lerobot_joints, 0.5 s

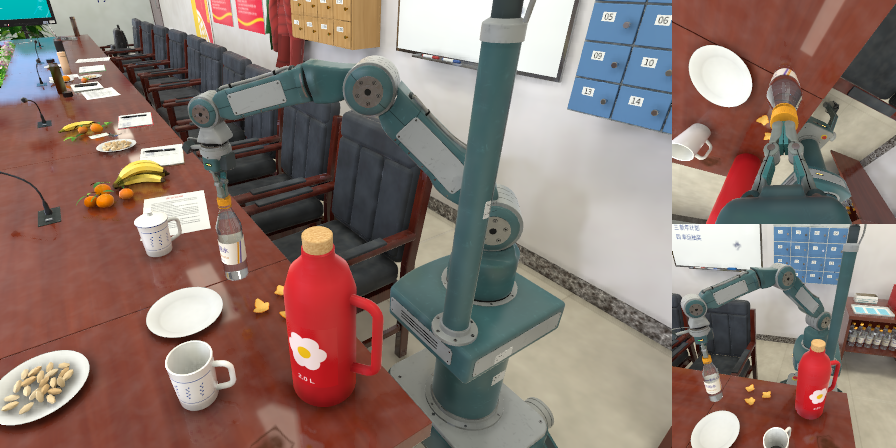R joints -45 39 67 0 74 -165, 451 441 245, 0 1 -100, 51 -86 -1, 0. Base. Camera -476 666 694, 74 -43 -51, -51 -86 -2
{"j1.pos": -45.5, "j2.pos": 38.8, "j3.pos": 67.0, "j4.pos": 0.3, "j5.pos": 73.6, "j6.pos": -165.2, "grip.pos": 0, "forward.pos": 0.0, "left.pos": 0.0, "turn_left.pos": 0.0}

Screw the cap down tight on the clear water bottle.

{"j1.pos": -45.6, "j2.pos": 39.8, "j3.pos": 67.5, "j4.pos": 0.1, "j5.pos": 72.6, "j6.pos": -143.5, "grip.pos": 1, "forward.pos": -0.2, "left.pos": 0.0, "turn_left.pos": 0.0}
